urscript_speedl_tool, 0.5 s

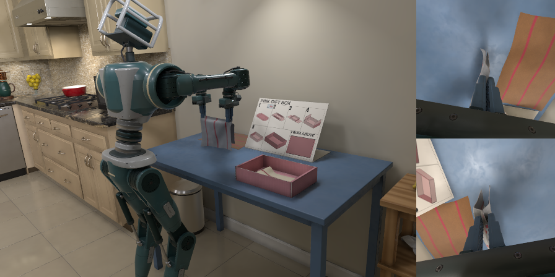R 89 387 1693, -4 100 4, -72 0 -69, 10. L -53 387 1841, 3 100 -5, 73 1 69, 2. Base. Camera 1374, -2 28 96, 100 7 0

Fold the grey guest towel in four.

speedl(in_tool([0.000, 0.000, 0.000, 0.00, 0.00, 0.00]), a=5) # right
rq_move(243) # right
speedl(in_tool([0.000, 0.000, 0.000, 0.00, 0.00, 0.00]), a=5) # left
rq_move(253) # left
set_base([0.000, 0.000, 0.000])
